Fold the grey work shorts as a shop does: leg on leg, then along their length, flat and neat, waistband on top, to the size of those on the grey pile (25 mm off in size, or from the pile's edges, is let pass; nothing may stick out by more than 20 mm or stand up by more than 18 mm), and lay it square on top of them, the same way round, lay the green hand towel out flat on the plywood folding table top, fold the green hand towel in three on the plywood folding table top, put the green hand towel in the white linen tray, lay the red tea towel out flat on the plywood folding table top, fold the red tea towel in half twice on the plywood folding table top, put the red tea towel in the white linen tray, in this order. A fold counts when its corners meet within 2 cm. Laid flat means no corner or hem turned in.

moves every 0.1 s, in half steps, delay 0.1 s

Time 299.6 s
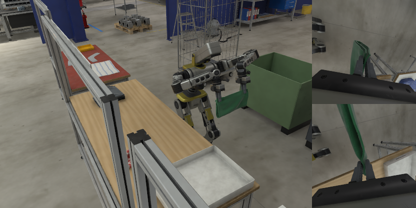C530 R607735647514595473543470415010e531706655 L660735673514595473544470415007e694686747

B513500500
B521500500
B528500500
B535500500
B542500500
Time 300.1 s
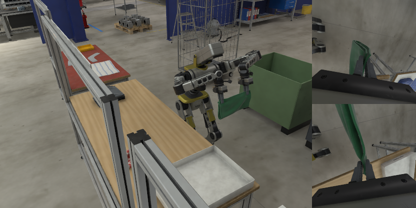C530 R611735639514595473543469415010e535706647 L664735666514595473544470415007e698686740

B548500501
B553500501
B557500500
B561500500
B565500500
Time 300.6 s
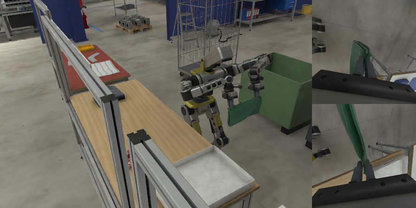C530 R622735618514595473543470415010e548706623 L675735645514595473544470415007e710686716

B568500501
B569500501
B569500500
B570500500
B569500501
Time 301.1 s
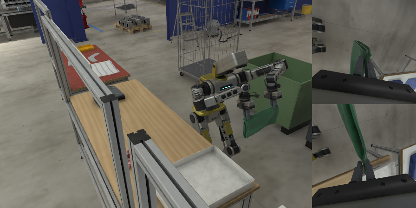C530 R641735581514595473543470415010e565706589 L694735608514595473544470415007e728686682

B567500501
B565500500
B562500500
B558500500
B553500501
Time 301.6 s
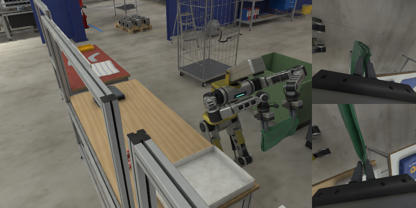C530 R658735548514595473543470415010e582706556 L711735575514595473544470415007e745686649

B547500501
B541500500
B535500500
B528500500
B521500500
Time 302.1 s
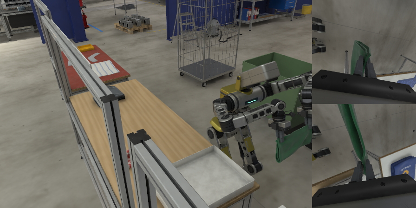C530 R670735526514595473543470415010e594706534 L723735553514595473544470416007e756686627

B514500500
hold
B501500498
B501500492
B504500484
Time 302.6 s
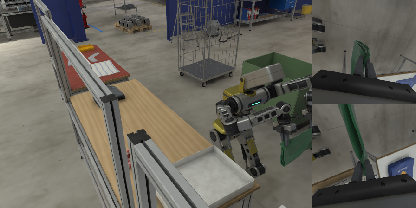C530 R672735520514595473543470415010e597706528 L726735547514595473544470415007e759686621

B506500477
B508500471
L498500499 B509500465
R498500499 B511500459
B512499453
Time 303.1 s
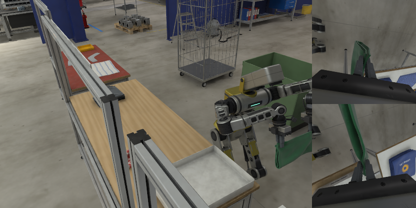C530 R662735515511595472535470411010e588706530 L718735537511595472536470412007e759686607

B513499447
R498500499500502500500 B514499442
B515499437
L500500500500502500500 B517499433
R498500500 L498500500 B518499429
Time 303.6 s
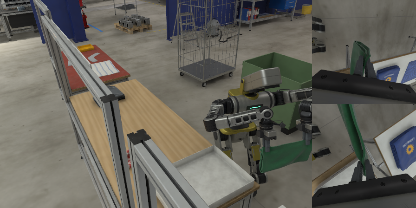C530 R639735507505595470515470406010e569706538 L698735517505595470517470406007e752686577

B518499426
B518499423
B519499421
B520498419
B520498418
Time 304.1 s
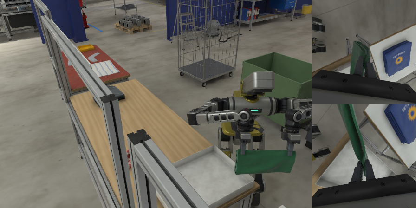C530 R609735505497595470491469405010e547706555 L668735499497595470492470405007e734686540

L498498500 B520499417
R499500502500502500500 B520499418
B520498419
L500500500 B520498420
B519499421
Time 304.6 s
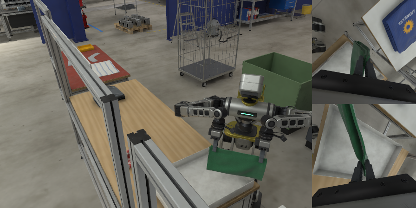C530 R569735514487595473458470414010e530706580 L623735488487595473459470414007e702686506

B518499424
R502498499 B518499427
B517499430
B516499434
B515499439
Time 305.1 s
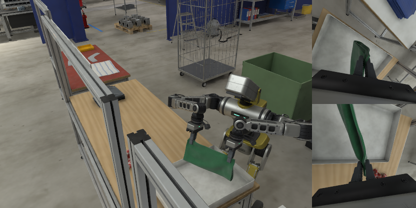C530 R543735530480595477437470428010e521706606 L588735491480595477438470427007e665686486

B514499444
L501500499 B513499449
B511500455
B509500461
R501500498 B508500467
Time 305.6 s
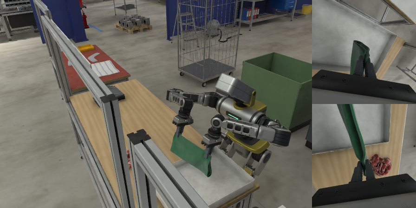C530 R523735550475595482422470445010e520706626 L558735501475595483423470444007e636686478

B507500473
L501500498 B505500480
R500500500500500500500 B503500487
R503498499 L503498499 B501500494
hold
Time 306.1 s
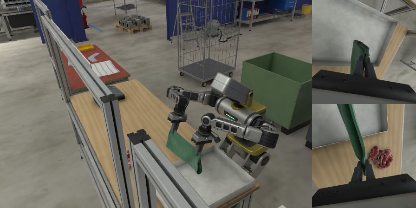C530 R517735558474595485417470453010e521706634 L547735507474595485418470452007e623686477

hold
hold
hold
hold
hold
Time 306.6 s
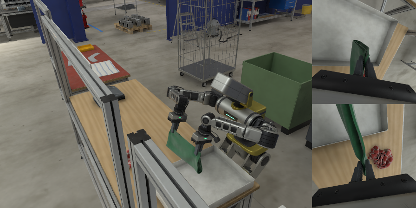C530 R517735558474595485417470453010e521706634 L547735507474595485418470452007e623686477

hold
R494500483499500502500 L494500483499500502500
R489500463498502503500 L487500462
R487502455498502503500 L485502454498502503500
R486500457498500503500 L486500457
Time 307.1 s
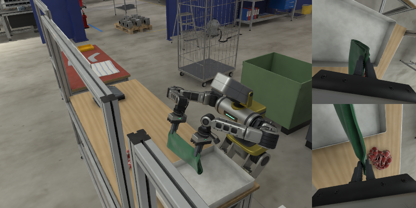C530 R516735556473595484418469453010e521705631 L546735504473595485418469452007e623687476

R487500460498500503500 L485498459498502503500
R487500460497502505500 L486500457497500505500
R486502457497502505500 L486502457495500504500
R486502457497500505500 L486502457495500504500
R485502459497500505500 L483502458497502505500
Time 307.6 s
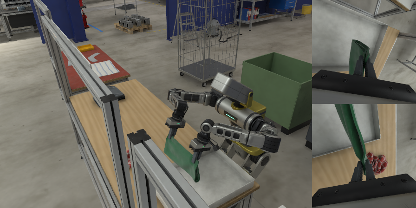C530 R512735543469594483418465454010e522705621 L541735491469594483419465453007e625690474

R487500460497502505500 L485502459497502505500
R487502460497502505500 L485502459
R485502459497500505500 L483502458497500505500
R483502458497500505500 L483502458497500505500
R485502459497502505500 L486504457497502505500
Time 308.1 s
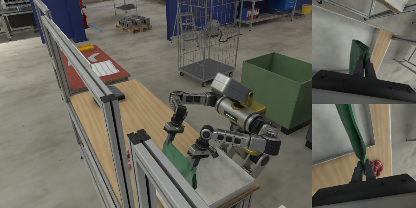C530 R508736531465592481420461455010e525704611 L537736479465592481420460455007e625693472

R485504459496502507500 L483504458496502507500
R484506460496500507500 L482504459496500507500
R482506459494500506500 L481504461496500507500
R481506461494502506500 L479506460494502506500
R478506462496502507500 L477506461494502506500e492504502
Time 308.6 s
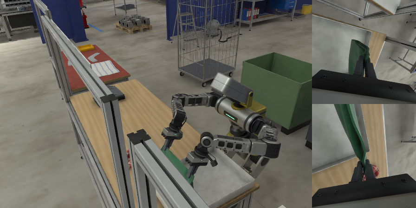C530 R503737520461590479422455457010e528705601 L532737468461589479422455456007e625696471

R476508463495500509500 L477510464496502507500e492502502
R474512466494500510500 L474510466495502509500e491510499
R472514472494502510500 L471516471494500510500
R474522478496502507500 L471522478495500509500
R474530485 L476530486
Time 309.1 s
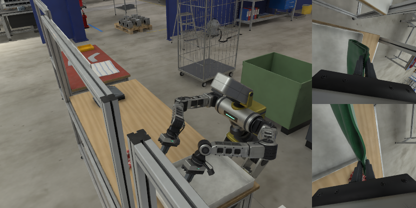C530 R497740510454586476425448460010e532707594 L525740458454585475425448459007e622699471

R481536489 L481536489
R483536493499500502500 L484536491499500502500
R491524495 L491522495
R498506499499500502500
R502498501
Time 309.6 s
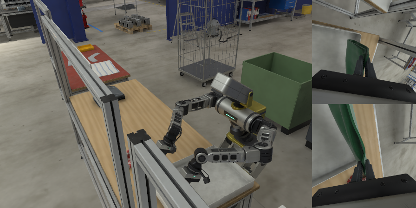C530 R492749507453585475425447460010e533711591 L520749455453584474426446460007e618703472

L500500500
hold
hold
hold
hold
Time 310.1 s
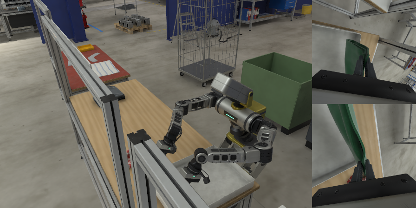C530 R492749507453584475426446460010e533711591 L520749455453584474426446460007e618703472

hold
R500500500499500502500
hold
hold
hold
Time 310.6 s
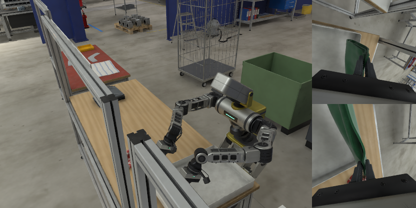C530 R492749507452584474426446460010e533711591 L520749455453584474426446460007e618703472

hold
hold
hold
hold
hold
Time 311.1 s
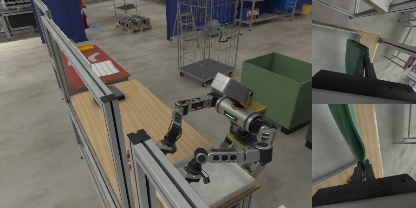C530 R492749507452584474426446460010e533712591 L520749455453584474426446460007e618703472

R500514500500500500500 L500514500
R500528500 L502528501500500500500
R502534501 L502534501
R503532502500500500500 L503532502500500500500
R505532503501500498500 L505532503
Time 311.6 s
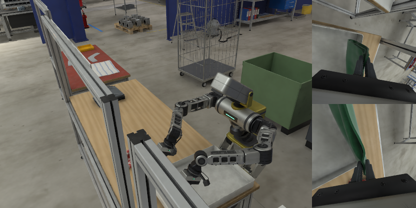C530 R492754507453584475426446460010e532714592 L520754455453584474426446460007e618705471

R507534504 L508532502501500498500
R510530506 L513530505
R516528509501500498500 L516528509501500498500
R519526511502500497500 L517526510502500497500
R519524511502500497500 L520526509502500497500
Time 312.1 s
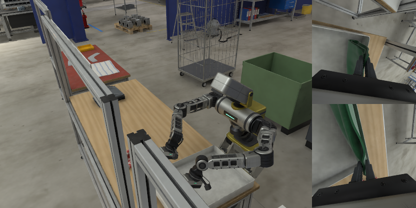C530 R495762509454585475425448459010e530718594 L523762457454585475425448459007e620708470

R521522512503500495500 L523524511502500497500
R525522512503502495500 L525520512503500495500
R525522512503502495500 L525520512503500495500
R524520514503500495500 L524522514503500495500
R524520514503500495500 L524522514503500495500e508494498
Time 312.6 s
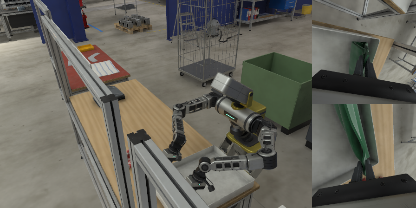C530 R501769512458588478423452458010e529720596 L529769460458588477423452458007e624710468

R522522513501500494500 L523522511501500494500e508496498
R523524511502500492500 L523520511503500495500
R523524511504500493500 L522524513504500493500
R523524511504500493500 L521524512504500493500
R521524512504500493500 L522526510504500493500
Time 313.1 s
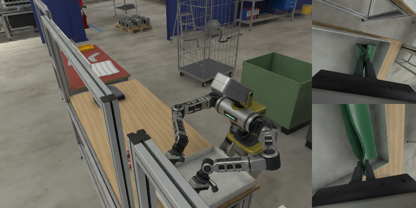C530 R508775516463591480420458457010e527723599 L536775463463590480421457457007e626710467

R519528511503500495500 L520528509503500495500
R517530510503500495500 L517528510503500495500
R516528509503500495500 L516530509503500495500
R514528508503500495500 L516530509503502495500
R512532507503502495500 L514530508503502495500
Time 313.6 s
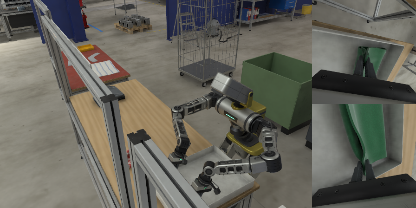C530 R513782518467593482419463456010e527727600 L541783466467593482419463455007e628713466

R510530506503502495500 L510528506501500494500
R507518504 L505518503
hold
hold
hold
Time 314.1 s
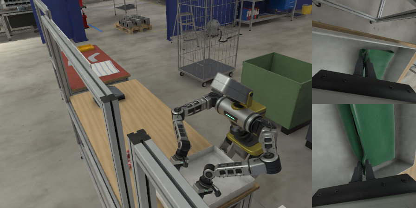C530 R515788520470594484417466456010e527730600 L543788467470594484417466456007e627715466

R505498503503500495520 L508500502503500495522
R511496504504500489540 L513498505506500490540
R513494505506500485540 L510494506507500488538
R512492507508500486529 L509490508508500486525
R510484506507500488500 L510484506507500488500
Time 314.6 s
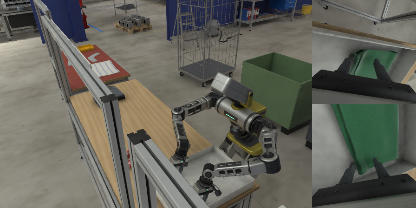C530 R517787521478597488415475454067e527729600 L545787469477597488415474454071e627714466

R510478503506500490500 L509478505506500490500
R508486502 L505484503
R502492501 L502492501
R502482501501500498500 L504484500502500497500
R503468502502500497500 L503468502
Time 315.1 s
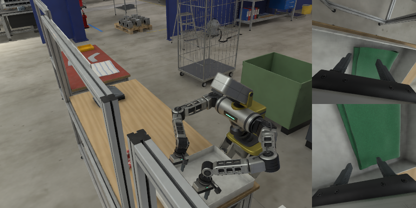C530 R519783522484598491413481454072e528728599 L547783470484598491414481453072e626713467

R503460502502500497500 L503460502502500497500
R503460502502500497500 L503460502500500496500
R502460501502500497500 L502462501500500496500e497478505
R503464502502500497500 L502462501502500497500e497478505
R502478501 L502478501
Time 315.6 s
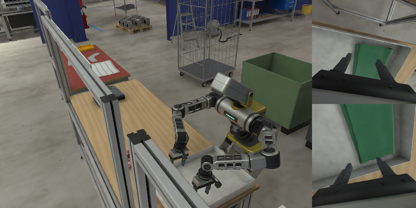C530 R520773522487599493413485453072e528723598 L548773470487599493413485453072e626708467

L500494500
hold
hold
L498508496501500498488
L495516493501500498476
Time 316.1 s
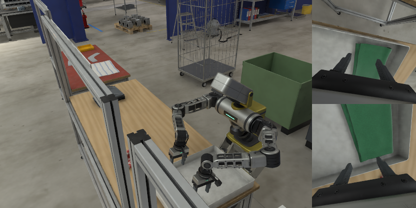C530 R520771522487599493413486453072e528721598 L548771470488599493413486453072e626707468

L493520491501500498500
L493520491501500498487
L494518494501500498500
L494518494501500498487
L494520494501500498500
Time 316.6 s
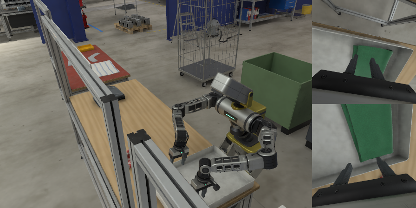C530 R520771522487599493413486453072e528721598 L546776468490599495413488453023e623709468

L494520494501500498487
L496520495502500497500
L498520496501500498491
L498520499501500498500
L500522500
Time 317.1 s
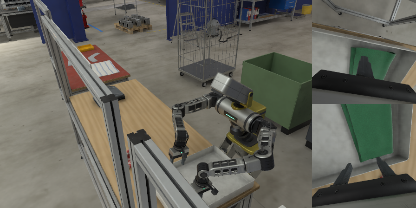C530 R520771522487599493413486453072e528721598 L545782467492600496412491453000e620712469

L500522500
L501520498
L500520500
L500520500
L498516499
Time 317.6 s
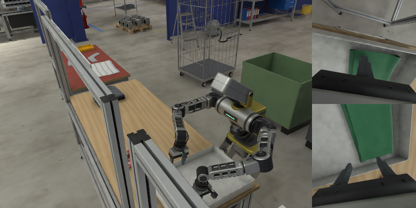C530 R520771522487599493413486453072e528721598 L545787467492600496412491453000e619715469

L500512500
L503508502
L508504507
L509500508
L508500507
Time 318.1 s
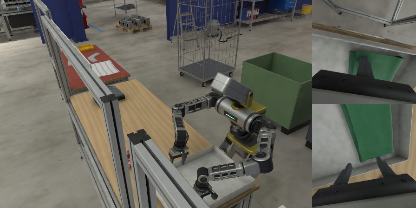C530 R520771522487599493413486453072e528721598 L546790467492600496412491453000e620716469

L508502507
L508502507
L505500503
L503498502
L502490501
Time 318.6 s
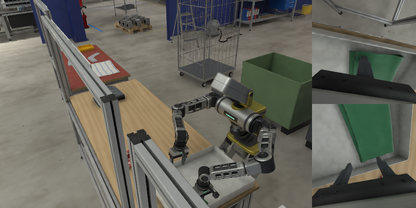C530 R520771522487599493413486453072e528721598 L548790469492600496412491453000e621716468

L502478501
L500458500
L500444500
L500436500
L500438500e502468504
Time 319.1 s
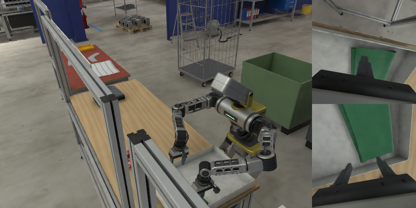C530 R520771522487599493413486453072e528721598 L548779469492600496412491453000e623712468

L500462500
R500500500
hold
L498500499
hold
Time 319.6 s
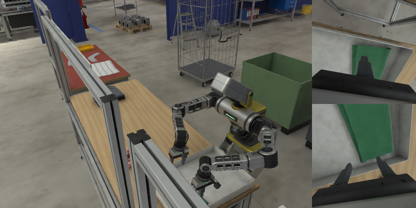C530 R520771522487599493413486453072e528721598 L548773469492600496412491453000e624708468

R496494502501500498494 L501496503500500500513
R485472517502500497500 L507476511497500505500
R471448534503500495495 L515452522494500510516
R463448550501498494500 L519442527493500512500
R459466562503498495495 L518446529493500512509
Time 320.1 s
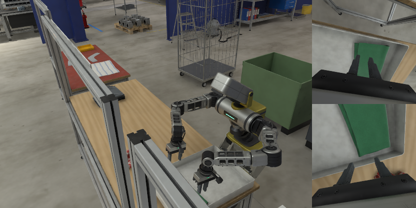C530 R516763527490599495412489453061e527718601 L550766472487599493413485453025e627705467

R458486568504500493500 L517456526494500510500
R457500572504500493497 L516462524495500509506
R456508574503500495500 L514468520496500507500
R459510573503500495496 L512474519496500507504
R459512573503500495500 L512476519496500507500
